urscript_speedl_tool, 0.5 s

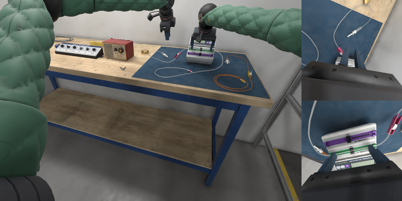R 302 254 890, 16 86 48, -95 0 32, 98. L 101 200 924, 16 86 47, 28 -50 82, 17. Camera 1256, 0 59 81, 100 0 0

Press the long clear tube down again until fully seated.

speedl(in_tool([0.000, 0.001, 0.013, 0.00, 0.00, 0.00]), a=5) # right
rq_move(28) # right
speedl(in_tool([0.000, 0.000, -0.001, 0.00, 0.00, 0.00]), a=5) # left
rq_move(215) # left
